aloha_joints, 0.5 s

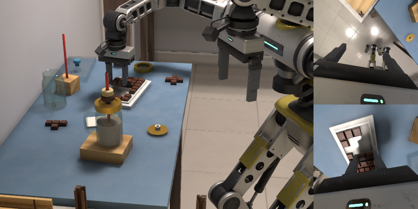R joints 110 53 -114 88 -77 82 -17, 491 -314 52, 0 0 -100, 75 -66 0, 42. L joints 149 47 -126 82 -55 107 -153, 420 320 296, 0 0 -100, 0 -100 0, 110. Torso joints 300. Base. Camera 966 1188 762, -34 -82 -45, -92 38 0
[2.598, 0.827, -2.196, 1.428, -0.966, 1.863, -2.665, 1.00, 1.923, 0.917, -1.996, 1.528, -1.351, 1.439, -0.301, 0.38, 0.300, 0.000, 0.000, 0.000]

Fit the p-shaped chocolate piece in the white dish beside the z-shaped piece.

[2.598, 0.827, -2.196, 1.428, -0.966, 1.863, -2.665, 1.00, 1.898, 0.919, -2.001, 1.528, -1.365, 1.413, -0.313, 0.36, 0.300, 0.000, 0.000, 0.000]
